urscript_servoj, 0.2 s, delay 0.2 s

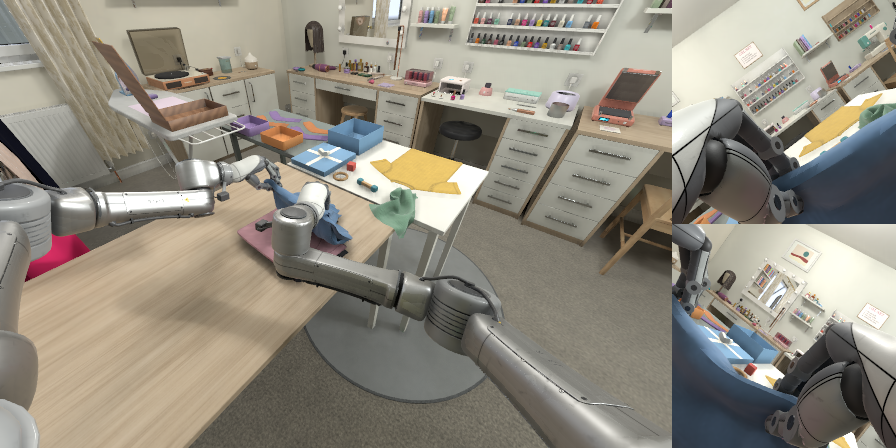R joints 61 1 -67 78 -17 -87 85, 713 166 912, 59 -4 -80, 80 -5 59, 4, tips 17 40 135, 25 60 136, 6 61 135, -11 54 131. L joints 65 67 -87 78 35 19 52, 810 322 911, 46 -38 -80, -62 52 -59, 4, tips 16 -36 135, 29 -55 136, 7 -58 136, -11 -55 131. Torso joints 644. Base. Camera 140 17 1352, 75 12 -65, 16 -99 0
servoj([1.0616, 0.0141, -1.1680, 1.3586, -0.3046, -1.5201, 1.4831]) # right
rq_move(245) # right
set_thumb([0.017, 0.040, 0.135]) # right
set_index([0.025, 0.060, 0.136]) # right
set_middle([0.006, 0.061, 0.135]) # right
set_ring([-0.011, 0.054, 0.131]) # right
servoj([1.1294, 1.1688, -1.5232, 1.3534, 0.6135, 0.3315, 0.9097]) # left
rq_move(245) # left
set_thumb([0.016, -0.036, 0.135]) # left
set_index([0.029, -0.055, 0.136]) # left
set_middle([0.007, -0.058, 0.136]) # left
set_ring([-0.011, -0.055, 0.131]) # left
set_torso([0.644])
set_base([0.000, 0.000, 0.0000])

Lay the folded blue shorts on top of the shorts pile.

servoj([1.0583, 0.0143, -1.1942, 1.3561, -0.3128, -1.5237, 1.5095]) # right
rq_move(255) # right
set_thumb([0.020, 0.067, 0.123]) # right
set_index([0.022, 0.042, 0.129]) # right
set_middle([0.006, 0.054, 0.132]) # right
set_ring([-0.011, 0.052, 0.130]) # right
servoj([1.0968, 1.1702, -1.4946, 1.3592, 0.6194, 0.3353, 0.8837]) # left
rq_move(255) # left
set_thumb([0.019, -0.065, 0.124]) # left
set_index([0.021, -0.039, 0.129]) # left
set_middle([0.006, -0.050, 0.131]) # left
set_ring([-0.012, -0.052, 0.130]) # left
set_torso([0.645])
set_base([0.000, 0.000, -0.0002])
